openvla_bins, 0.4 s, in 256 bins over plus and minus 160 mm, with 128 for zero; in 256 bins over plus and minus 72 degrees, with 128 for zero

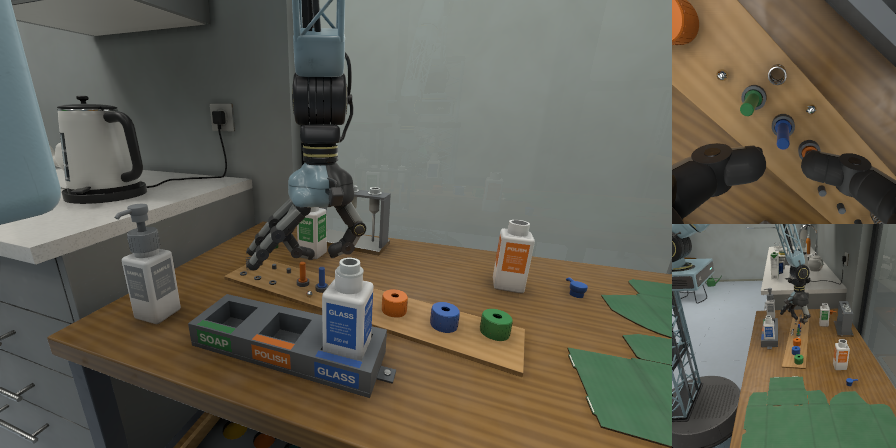R -27 60 628, -1 95 32, -97 7 -24, 25, tips 0 -26 158, 30 125 157, 0 23 160, -30 124 157. Base. Camera 339, 0 -95 -32

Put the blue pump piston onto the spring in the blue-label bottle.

127 144 135 128 128 128 42 128 128 128 128 128 128 128 128 128 128 128 128 128 128 128
